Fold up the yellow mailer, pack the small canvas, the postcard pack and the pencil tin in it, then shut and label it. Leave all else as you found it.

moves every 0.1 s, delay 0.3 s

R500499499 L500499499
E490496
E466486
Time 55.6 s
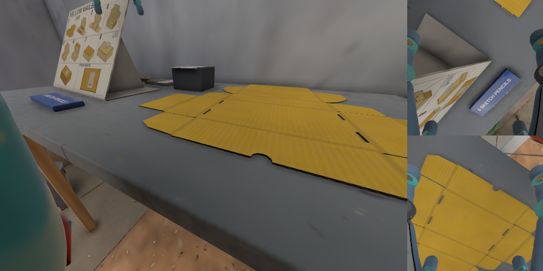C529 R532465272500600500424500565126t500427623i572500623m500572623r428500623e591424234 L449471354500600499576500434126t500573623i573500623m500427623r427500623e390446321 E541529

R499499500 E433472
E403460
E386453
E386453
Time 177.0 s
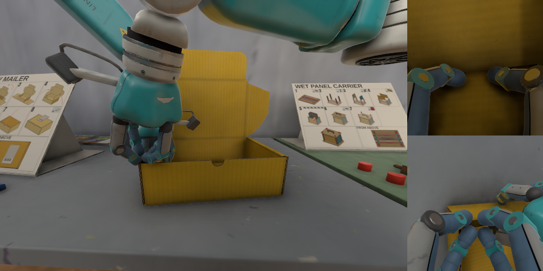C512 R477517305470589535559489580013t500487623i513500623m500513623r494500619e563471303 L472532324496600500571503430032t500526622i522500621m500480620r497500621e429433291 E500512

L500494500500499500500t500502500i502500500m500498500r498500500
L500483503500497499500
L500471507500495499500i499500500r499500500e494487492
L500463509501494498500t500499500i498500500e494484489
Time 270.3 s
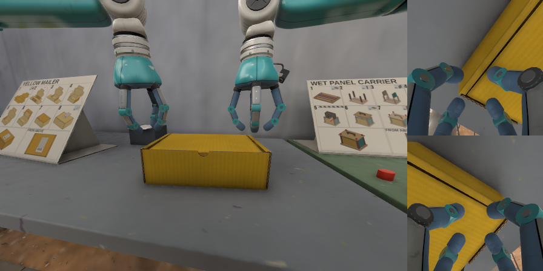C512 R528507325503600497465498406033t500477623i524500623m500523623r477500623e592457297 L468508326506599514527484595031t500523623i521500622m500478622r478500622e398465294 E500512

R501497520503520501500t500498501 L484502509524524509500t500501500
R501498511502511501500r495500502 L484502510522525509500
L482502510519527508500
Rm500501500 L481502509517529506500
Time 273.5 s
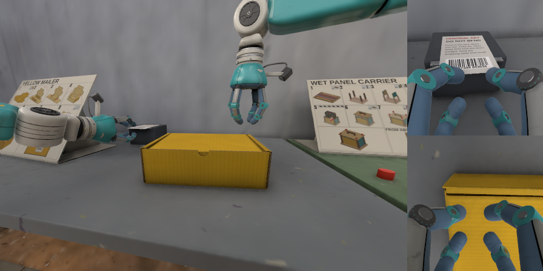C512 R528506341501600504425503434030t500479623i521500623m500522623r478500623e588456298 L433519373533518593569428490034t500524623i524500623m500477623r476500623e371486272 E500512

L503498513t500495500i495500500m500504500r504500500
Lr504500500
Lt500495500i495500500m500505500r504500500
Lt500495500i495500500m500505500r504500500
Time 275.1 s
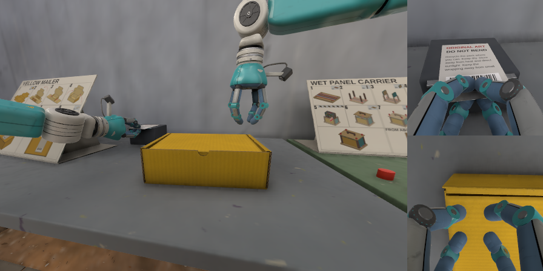C512 R528506341501600504425503434030t500479623i521500623m500522623r478500623e588456298 L434519382533518593569428490004t500509623i509500625m500492624r491500624e376487278 E500512

Lt500489494i481500489m500516490r515500491
Li482500489m500514491r514500491
Lt500488493i481500488m500516490r515500490
Lt500487492i479500486m500518488r518500488
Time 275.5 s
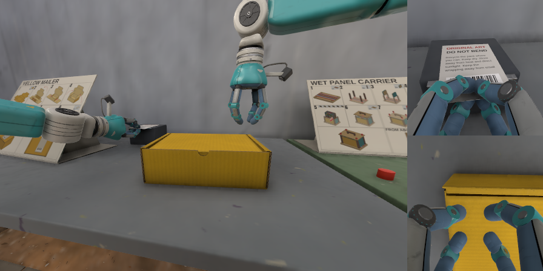C512 R528506341501600504425503434030t500479623i521500623m500522623r478500623e588456298 L434519382533518593569428490000t500506623i507500624m500494623r493500622e376487278 E500512

L498498491i478500486
L497497481m500518487
L495494472i479500486
L494491471i480500486m500517488r516500489
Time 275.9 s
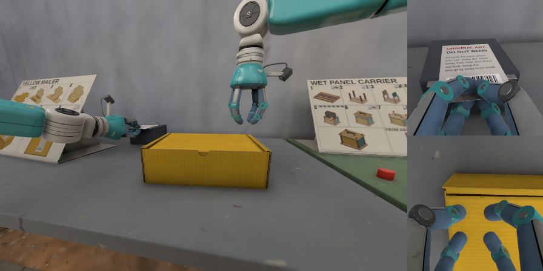C512 R528506341501600504425503434030t500479623i521500623m500522623r478500623e588456298 L434519382533517593569428489000t500506623i507500624m500494623r493500623e376487278 E500512

L496485471t500491495i485500491m500511494r512500493
L498479468
L512476468501500499500
L531479472501499498500t500490494m500512493
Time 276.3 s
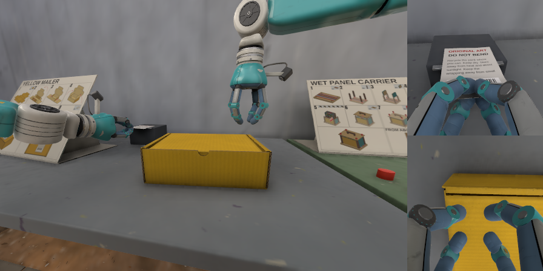C512 R528506341501600504425503434030t500479623i521500623m500522623r478500623e588456298 L432517371533518593569428490000t500506623i506500623m500494622r493500622e370484272 E500512

L544482476500498497500
L549482477499498497500
L550482477498498498500
L551482478498498499500
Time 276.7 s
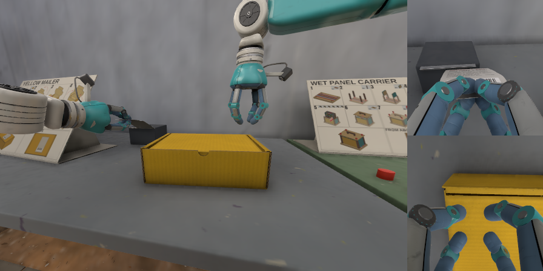C512 R528506341501600504425503434030t500479623i521500623m500522623r478500623e588456298 L441508358532517593567427490000t500506623i507500624m500494623r493500622e367478268 E500512

L552482478497498500500
L552483477497498501500
L551485475495498502500
L549489473494499503500
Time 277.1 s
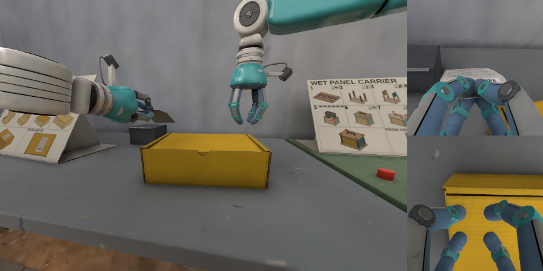C512 R528506341501600504425503434030t500479623i521500623m500522623r478500623e588456298 L466500348529520594566425495000t500506623i507500624m500494623r493500622e381477283 E500512

L547493472492499503500
L544497471490498503500
L535499474491498502500
L525500480493499501500
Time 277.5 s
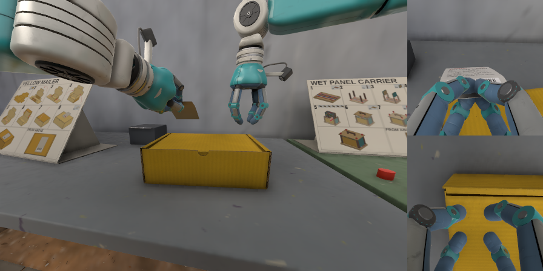C512 R528506341501600504425503434030t500479623i521500623m500522623r478500623e588456298 L486496338527528592568427502000t500506623i507500624m500494623r493500622e397475294 E500512

L513500488495500501500
hold
hold
hold
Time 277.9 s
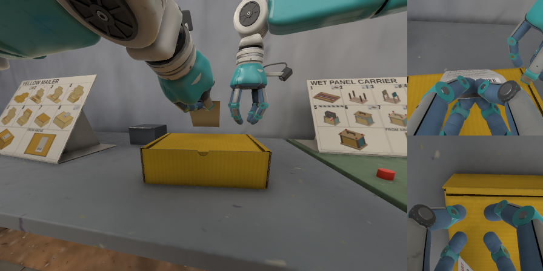C512 R528506341501600504425503434030t500479623i521500623m500522623r478500623e588456298 L499497328524540589570430513000t500506623i507500624m500494623r493500622e417473301 E500512

hold
hold
L500499500
hold
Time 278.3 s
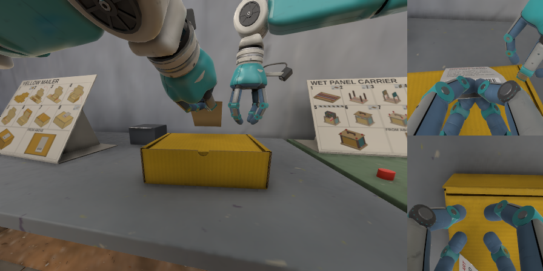C512 R528506341501600504425503434030t500479623i521500623m500522623r478500623e588456298 L500497328524541588571430513000t500506623i507500624m500494623r493500622e418473301 E500512

hold
L500507497498499501500
R498499499t500503500i497500500m500497500r503500500 L501516495496499501500
R489500501t500506498i491500497m500491497r509500497 L501519494495499501500i484499491m499511494r512499493
R478502504t500502500i498500500m500497500r502500500 L500518492495499501500i484499491r512499493
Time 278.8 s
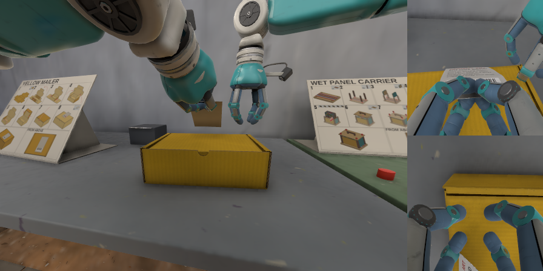C512 R528506341501600504425503434030t500479623i521500623m500522623r478500623e588456298 L500497328524541588571430513000t500506623i507500624m500494623r493500622e418473301 E500512

R466504506500501500500t500506497i491500496m500490496r510500496 L499516491495500501500i484499491r512499493
R460505507t500499501i503500501m500502501r498500501e458502505 L499514492495500500500i484499490r512499493
R460505507t500498501 L499512494496500500500i484499490r512499493
R466505506 L499511494496500501500i484499490r512499493
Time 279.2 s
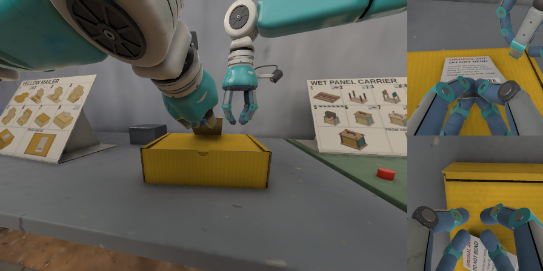C512 R522507342501600503424503435021t500483622i516500622m500517622r483500622e583457300 L500506325522548585572433520000t500506623i507500624m500493623r493500622e420477301 E500512

R477509504 L500506496i484499490r512498493
R488513502i501500501 Li484499490r512498493
R496515500 Li484499490r512498493
R499514499 Li484499490m499511494r512498493
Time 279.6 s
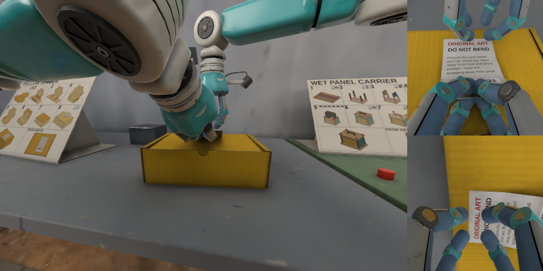C512 R505510345501600503424502435023t500482623i518500622m500518623r482500622e565459301 L500512322521554582572435524000t500506623i507500624m500493623r493500622e420480301 E500512

R500508499 Li484498490m499511494r512498493
Rm500501501 Li484498490m499511494r512498493
Lt500488493i482498488m499513492r514498491
Lt500490494i484498490m499511494r512498493
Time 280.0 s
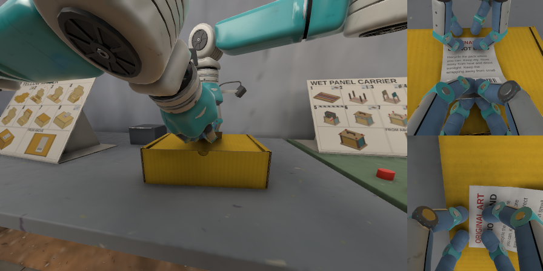C512 R504515346500600504424503435023t500481623i519500622m500518622r482500623e561462302 L500512323521554582572435524000t500506623i507500624m500493623r493500622e420480301 E500512

Li484498490m499511494r512498493
R501506501500501500500i501500502m500502502 Lt500488493i482498488m499513492r514498491
R501506503 Lt500492496i488499493m499509496r509498495
Rm500503502 Lt500497499i496499498m500503499r503499499
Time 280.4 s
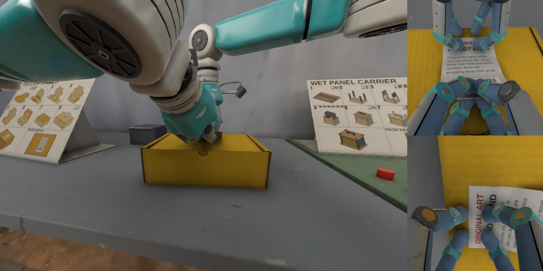C512 R504515346500600503424502435023t500481623i518500622m500518622r482500623e561462302 L500512323521554582572435524000t500506623i506500624m500493623r493500622e420480301 E500512

Lt500501500i501500500m500499500r499500500
Lt500502500i502500500m500498500r498500500
Lt500503499i503500499m500497499r497500499
Rm500504502 Lt500504499i504500499m500496499r496500499
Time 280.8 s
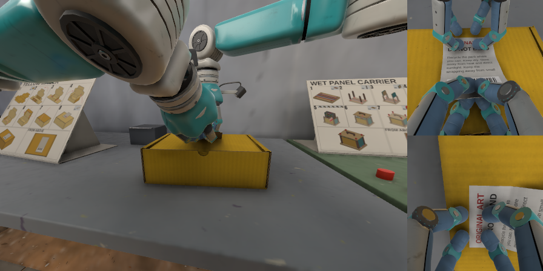C512 R503515346500600503423502436023t500481623i519500623m500518623r482500623e561463302 L500512323521554582572435524001t500507624i507500624m500493624r493500623e420480301 E500512

Lt500504499i505500499m500496499r494500500
Ri501500502 Lt500503500i503500500r493500501
Lr493500501
L501498497m500500501r493500502
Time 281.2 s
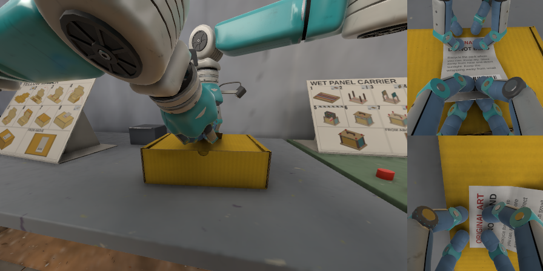C512 R504515346500600503423502436023t500481623i519500623m500518623r482500623e561463302 L500512323521554582572435524010t500511623i512500623m500489622r490500622e420480301 E500512

Rm500504502 L501498495499500500500
L501498494498500500500
Rm500504502 L501497494498501500500
hold
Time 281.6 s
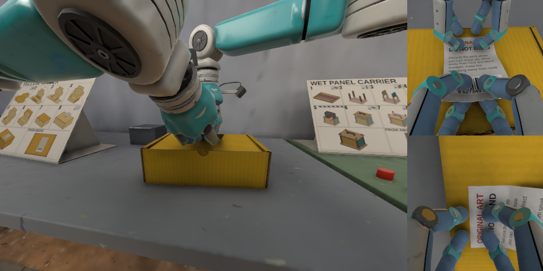C512 R504515346500600503423502436024t500481623i519500623m500518623r482500623e561463302 L499512322521554582572435524013t500513623i513500623m500486623r485500623e420480301 E500512

Lm500502499r500500499
Rm500505502
Lm500504498r503500499
Lr504500500
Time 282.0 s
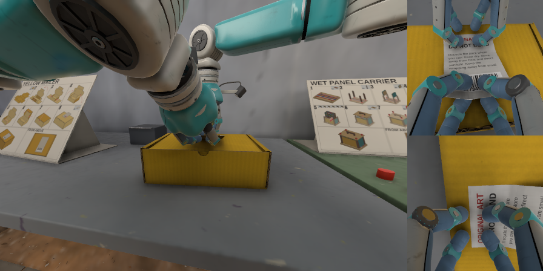C512 R504515346500600503423502436024t500481623i519500623m500518623r482500623e561463302 L500512321521555581572436525014t500513623i513500623m500485625r482500624e420480301 E500512

Lm500504497
hold
hold
L500498499m500501499
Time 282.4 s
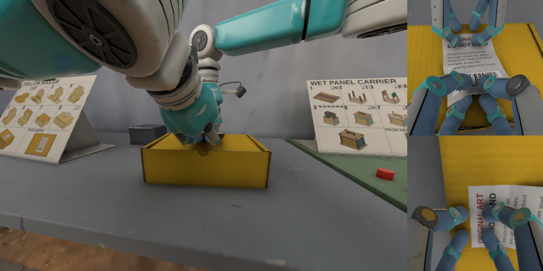C512 R504515346500600503423502436024t500481623i519500623m500518623r482500623e561463302 L500512321521555581572436525013t500513623i513500623m500486624r485500623e420480302 E500512

L500498499m500499501
L500499499499500500500m500498502
Ri502500501 L500499500m500498501
hold
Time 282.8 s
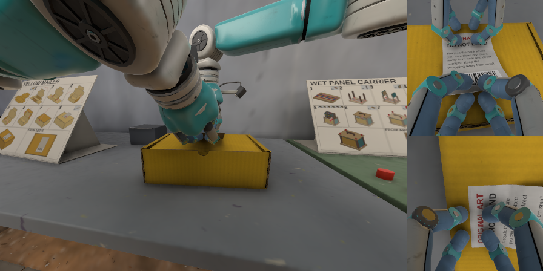C512 R504515346500600503423502436024t500481623i519500623m500518623r482500623e561463302 L500511321521555580572436525010t500513623i513500623m500489622r487500623e420480302 E500512

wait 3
Rm500506502 L499500501
R501506501500500500500
hold
hold
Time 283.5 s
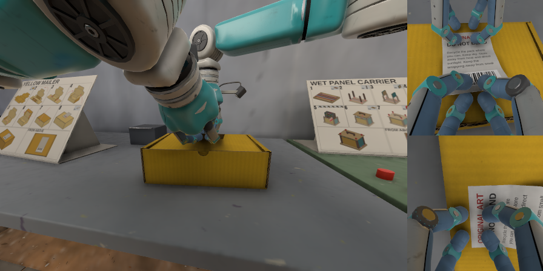C512 R504515346500600503423502436024t500481623i519500623m500518623r482500623e561463302 L500511320521556580572436526012t500513623i513500623m500487623r487500623e421480302 E500512

Rm500506503
Ri502500502 L500499499499500500500
L500498499
hold
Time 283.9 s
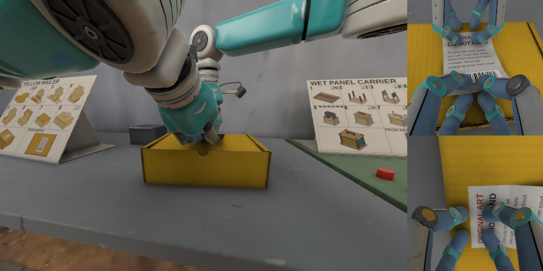C512 R504515346500600503423502436024t500481623i519500623m500519623r482500623e561463302 L500511320521556580572436526012t500513623i513500623m500487623r487500623e420480302 E500512

L500499500
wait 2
L500499500
L500499499499500500500
L500498499
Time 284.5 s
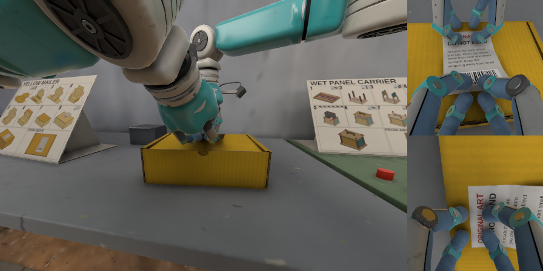C512 R504515347500600503423502436024t500481623i519500623m500518623r482500623e561463302 L500511320521557580572436526012t500513623i513500623m500487623r487500623e420480302 E500512

hold
L500499500
hold
hold
L500499499
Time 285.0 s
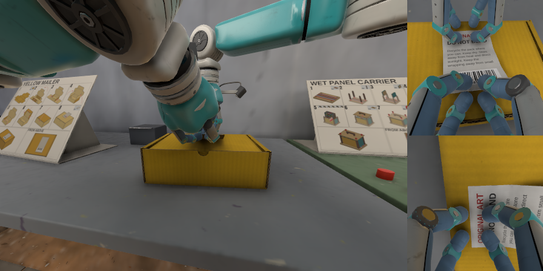C512 R504515347500600503423502436024t500481623i519500623m500518623r482500623e561463302 L500511320521557579572436527012t500513623i513500623m500487623r487500623e420479302 E500512

Rm500507503 L500499499499500500500
hold
L499498500
Rm500507502
L500499500
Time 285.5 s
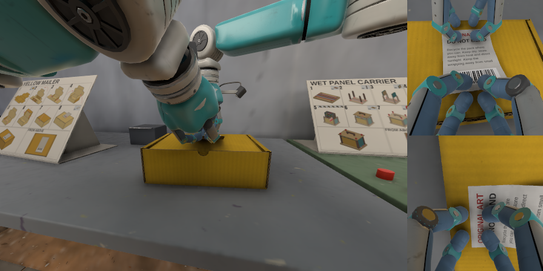C512 R504515347500600503423502436024t500481623i519500623m500518623r482500623e561463302 L500511319521558579572436527012t500513623i513500623m500487623r487500623e420479302 E500512

hold
hold
L500499499
L500499498499500500500
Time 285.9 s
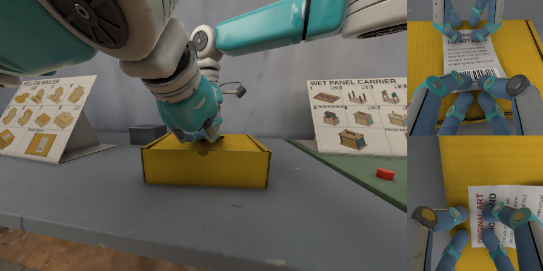C512 R504515347500600503423502436024t500481623i519500623m500519623r482500623e561463302 L500511319521558579572437527012t500513623i513500623m500487623r487500623e420479302 E500512

L500499498
hold
L500499499
L500499498
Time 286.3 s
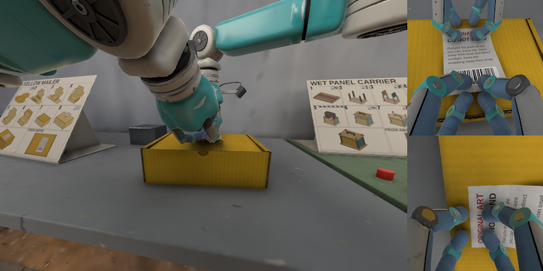C512 R504515347500600503423502436025t500481623i519500623m500519623r482500623e561463302 L499511318521559578572437528012t500513623i513500623m500487623r487500623e420479302 E500512

L500499498
L500499499
hold
L500499500
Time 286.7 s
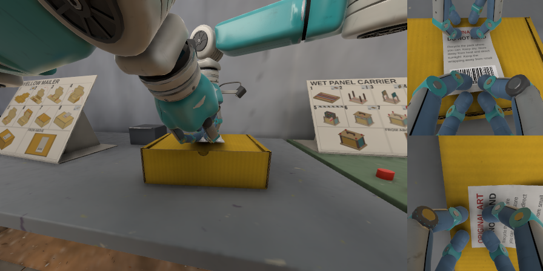C512 R504515347500600503423502436025t500481623i519500623m500519623r482500623e561463302 L499511318521559578572437528012t500513623i513500623m500487623r487500623e421479302 E500512

Ri503500502
Rm500506503
L498498500499499501500t500503500i503500500m500497500r497500500
R501502500 L490493502496497502500
R501498500 L479488504493494502500i502500500
R500495499m500505502 L465483505491490503500r499500500e477478495
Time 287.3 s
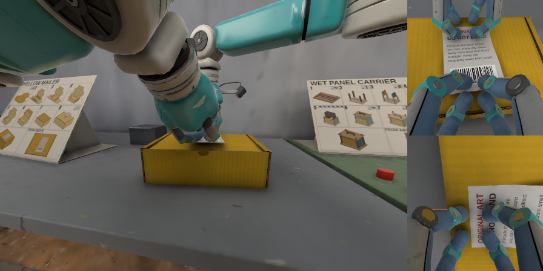C512 R504515347500600503423502436025t500481623i519500623m500519623r482500623e561463302 L499510317521559578572437528013t500513623i513500623m500487623r487500623e421479302 E500512

R499493496 L453480506491487505500e468463491
R499494490501500500500i499500498m500499499 L447480508490485505500
R500499486i498500498m500496498 L445483510489483504500e462463481
R499506489m500496498 L445488510488482501500e461470478
